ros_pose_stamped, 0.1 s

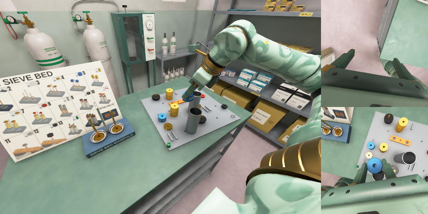R 419 -354 207, 41 17 -90, 38 -92 0, 43. L 409 406 232, 0 0 -100, 0 -100 0, 110. Base. Head -34 40. Camera 162 -48 459, 63 -43 -65, -56 -83 0
right_pose: {position: {x: 0.4186, y: -0.3540, z: 0.2068}, orientation: {x: -0.955, y: -0.192, z: -0.221, w: 0.043}}
right_gripper: {position: 0.0425}
left_pose: {position: {x: 0.4091, y: 0.4064, z: 0.2323}, orientation: {x: -1.000, y: 0.000, z: 0.001, w: 0.000}}
left_gripper: {position: 0.1100}
base: {forward: 0.0000, left: 0.0000, turn_left: 0.000}
head: {pan: -0.598, tilt: 0.701}

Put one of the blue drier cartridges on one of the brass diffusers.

right_pose: {position: {x: 0.4283, y: -0.3005, z: 0.2133}, orientation: {x: -0.968, y: -0.120, z: -0.220, w: 0.029}}
right_gripper: {position: 0.0327}
left_pose: {position: {x: 0.4093, y: 0.4065, z: 0.2323}, orientation: {x: -1.000, y: 0.000, z: 0.000, w: 0.000}}
base: {forward: 0.0000, left: 0.0001, turn_left: 0.000}
head: {pan: -0.596, tilt: 0.701}
